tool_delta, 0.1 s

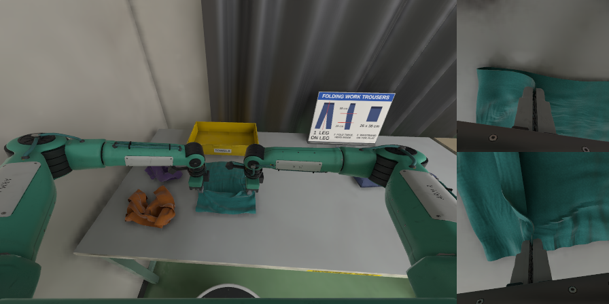R 92 582 385, 0 100 0, 5 0 100, 3. L -121 579 393, 0 100 0, 6 0 100, 3. Base. Head 0 42. Camera 630, 0 67 74, 100 0 0

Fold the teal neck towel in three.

R499510514500500500499 L500510514500500500501 B500500500
